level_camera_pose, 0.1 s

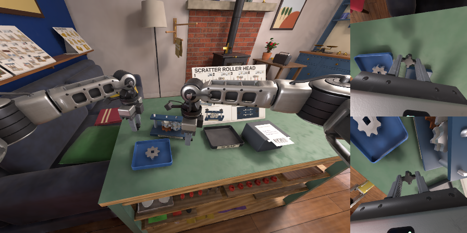R 54 354 329, 0 100 0, 20 0 98, 35. L -176 349 404, 0 100 0, 17 0 99, 35. Base. Head -1 36. Camera 416, 0 59 80, 100 0 0
R514588332500600500520500598035 L456587351500600500517500599035 B500500500 E500500

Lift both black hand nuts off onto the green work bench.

R513597331500600500513500599024 L455596351500600500513500599024 E501500
